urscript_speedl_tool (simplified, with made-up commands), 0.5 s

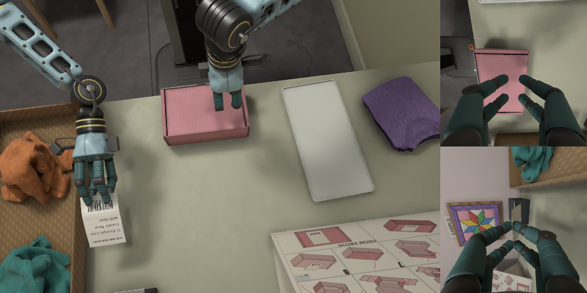R -267 592 94, 12 28 -95, -4 96 28, 0, tips 18 -8 131, 19 5 130, -19 6 130, -19 -6 131. L -1 569 313, 0 100 -4, 13 -4 -99, 16, tips 18 16 131, 19 -16 131, -19 -16 131, -19 16 131. Base. Camera 1507, -2 94 33, 100 2 0

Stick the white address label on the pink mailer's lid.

right: speedl(in_tool([-0.001, -0.001, -0.002, 0.00, 0.00, 0.00]), a=5)
right: rq_move(255)
right: set_thumb([0.000, 0.000, 0.000])
right: set_index([0.000, 0.000, 0.000])
right: set_middle([0.000, 0.000, 0.000])
right: set_ring([0.000, 0.000, 0.000])
left: speedl(in_tool([0.000, -0.002, -0.002, 0.00, 0.00, 0.00]), a=5)
left: rq_move(219)
left: set_thumb([0.000, 0.000, 0.000])
left: set_index([0.000, 0.000, 0.000])
left: set_middle([0.000, 0.000, 0.000])
left: set_ring([0.000, 0.000, 0.000])
set_base([0.002, 0.000, 0.000])
